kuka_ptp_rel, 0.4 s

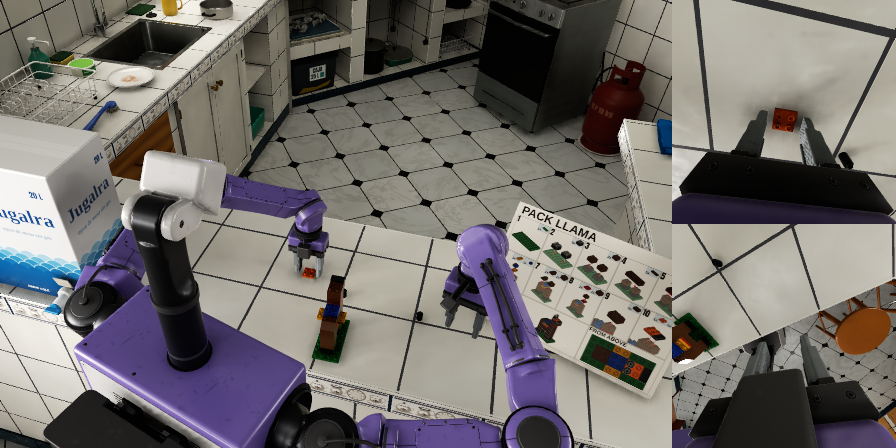R joints 116 69 82 108 -30 -128 86, 460 -319 211, 0 0 -100, 0 -100 0, 45. L joints 110 18 48 73 100 76 34, 591 134 21, 0 1 -100, 25 -97 -1, 46. Torso joints 782. Base. Camera -303 -459 1084, 66 38 -65, 51 -86 2

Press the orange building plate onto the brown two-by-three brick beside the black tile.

R: PTP_REL {A1 -0.03, A2 -0.07, A3 -0.01, A4 -0.07, A5 -0.01, A6 0.02, A7 -0.02}
L: PTP_REL {A1 -0.35, A2 -0.13, A3 -0.01, A4 -0.40, A5 -0.01, A6 -0.01, A7 -0.17}
L: GRIP(6.4)
